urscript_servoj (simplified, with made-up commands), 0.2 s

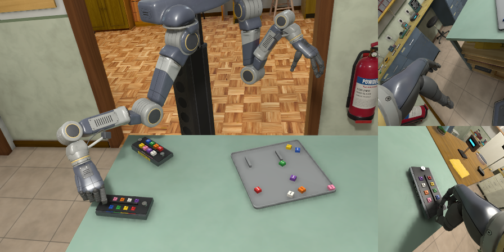R joints 94 49 -1 51 37 -90 -71, 168 -736 36, 0 1 -100, 95 -31 0, 3, tips 18 34 106, 18 59 108, 7 45 63, -10 43 56, -22 42 51. L joints -23 12 26 138 -3 -111 -6, 371 200 138, 0 0 -100, -100 0 0, 96, tips 15 12 123, 21 -106 124, 4 -106 125, -13 -107 122, -28 -104 102. Torso joints 558. Base. Camera 940 -1014 775, -62 56 -55, 72 68 -12
right: servoj([1.6329, 0.8621, -0.0220, 0.8967, 0.6393, -1.5661, -1.2415])
right: rq_move(247)
right: set_thumb([0.018, 0.034, 0.106])
right: set_index([0.018, 0.059, 0.108])
right: set_middle([0.007, 0.045, 0.063])
right: set_ring([-0.010, 0.043, 0.056])
right: set_little([-0.022, 0.042, 0.051])
left: servoj([-0.4004, 0.2014, 0.4605, 2.4021, -0.0442, -1.9376, -0.1117])
left: rq_move(0)
left: set_thumb([0.015, 0.012, 0.123])
left: set_index([0.021, -0.106, 0.124])
left: set_middle([0.004, -0.106, 0.125])
left: set_ring([-0.013, -0.107, 0.122])
left: set_little([-0.028, -0.104, 0.102])
set_torso([0.558])
set_base([0.000, 0.000, 0.0000])

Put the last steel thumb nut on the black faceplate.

right: servoj([1.6337, 0.8633, -0.0217, 0.8877, 0.6394, -1.5605, -1.2469])
right: rq_move(255)
right: set_thumb([0.019, 0.039, 0.104])
right: set_index([0.019, 0.054, 0.105])
right: set_little([-0.021, 0.042, 0.051])
set_base([0.000, 0.000, -0.0001])
